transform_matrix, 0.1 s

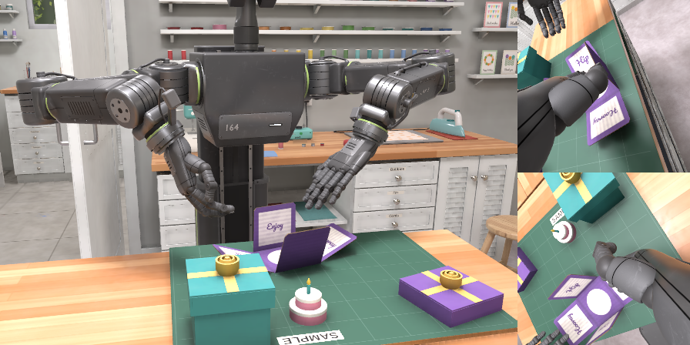R 550 -191 1055, 10 95 -31, 39 -32 -86, 0, tips 45 74 61, 18 79 105, 4 78 105, -11 79 102, -24 88 85. L 503 46 995, -9 14 -99, -18 97 15, 36, tips 46 -76 57, 22 -121 81, 4 -129 86, -15 -122 82, -32 -103 72. Base. Camera 1265 -398 1271, -91 32 -25, 34 94 0
right matrix: 0.915 0.391 0.103 0.550 0.032 -0.323 0.946 -0.191 0.403 -0.862 -0.308 1.055; gripper: 0.000; thumb: 0.045 0.074 0.061; index: 0.018 0.079 0.105; middle: 0.004 0.078 0.105; ring: -0.011 0.079 0.102; little: -0.024 0.088 0.085
left matrix: -0.980 -0.176 -0.094 0.503 -0.188 0.972 0.139 0.046 0.067 0.154 -0.986 0.995; gripper: 0.036; thumb: 0.046 -0.076 0.057; index: 0.022 -0.121 0.081; middle: 0.004 -0.129 0.086; ring: -0.015 -0.122 0.082; little: -0.032 -0.103 0.072
base: 0.000 0.000 0.000

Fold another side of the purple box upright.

right matrix: 0.914 0.391 0.103 0.550 0.032 -0.322 0.946 -0.191 0.403 -0.862 -0.307 1.055; middle: 0.003 0.078 0.106; little: -0.024 0.089 0.085
left matrix: -0.990 -0.117 -0.079 0.510 -0.128 0.979 0.158 0.054 0.059 0.166 -0.984 0.991; gripper: 0.035; middle: 0.003 -0.128 0.086; ring: -0.015 -0.122 0.081
